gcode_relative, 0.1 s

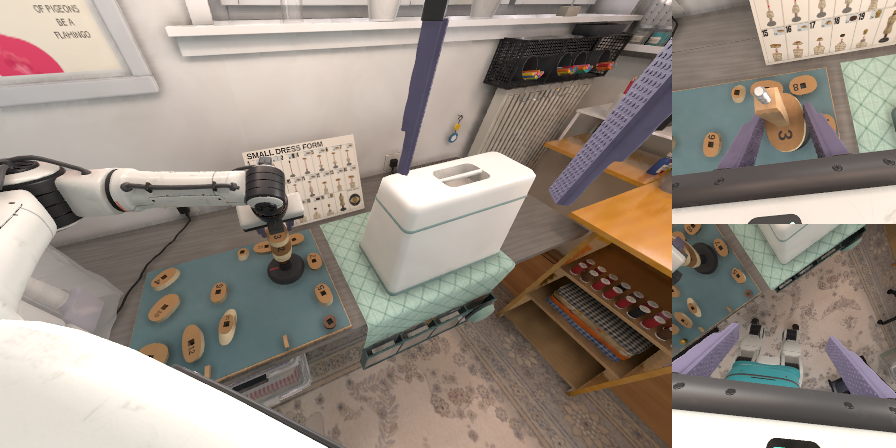R 370 -36 516, 0 0 -100, 0 -100 0, 128. L 488 330 191, 38 34 -86, 66 -75 0, 57. Base. Camera 147 28 631, 67 25 -70, 35 -94 0

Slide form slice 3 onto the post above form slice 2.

T2 G91 G1 X-0.1 Y0.1 Z-12.1 A0.0 B0.0 C0.0 S52.2
